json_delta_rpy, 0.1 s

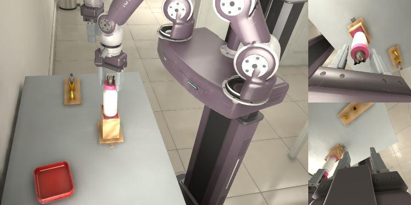R 296 -383 296, -1 0 -100, -63 -78 0, 54. L 326 -144 231, 0 1 -100, 57 -82 -1, 55. Base. Camera 638 615 798, -43 -66 -61, -87 48 10

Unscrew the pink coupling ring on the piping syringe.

{"left": {"rotation": {"roll": 0.0, "pitch": 0.0, "yaw": -0.4}, "grip": 0.16}}
